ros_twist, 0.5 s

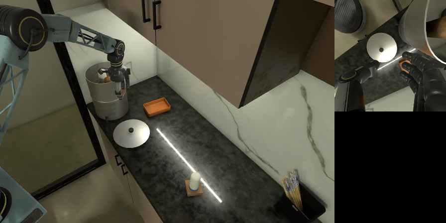R 820 132 310, 0 1 -100, 82 57 1, 60, tips 0 -42 176, 30 39 178, 0 42 178, -30 39 178. Camera 161 -621 1141, 58 39 -72, 56 -83 1

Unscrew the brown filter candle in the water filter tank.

twist: {linear: {x: 0.057, y: 0.171, z: 0.101}, angular: {x: 0.00, y: -0.01, z: -1.15}}
gripper: {position: 0.058}
thumb: {thumb_x: 0.000, thumb_y: 0.000, thumb_z: 0.000}
index: {index_x: 0.000, index_y: 0.000, index_z: 0.000}
middle: {middle_x: 0.000, middle_y: -0.002, middle_z: 0.000}
ring: {ring_x: 0.000, ring_y: 0.000, ring_z: 0.000}
